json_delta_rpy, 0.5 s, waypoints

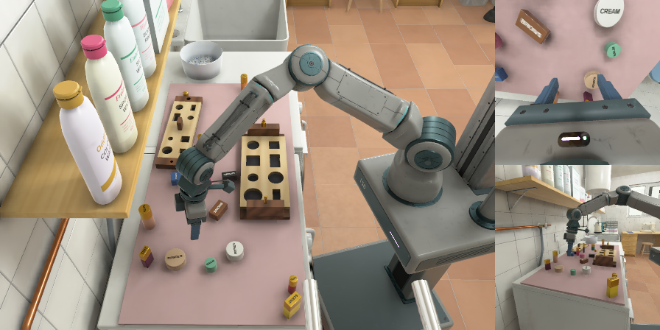R 691 -35 113, 15 0 -99, -2 100 -1, 76. Base. Camera 692 601 1038, -16 -65 -75, -97 25 -1

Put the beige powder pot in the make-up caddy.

{"arm": {"position": {"x": 66.7, "y": 41.7, "z": -38.7}, "rotation": {"roll": -0.1, "pitch": -2.0, "yaw": 0.3}}}
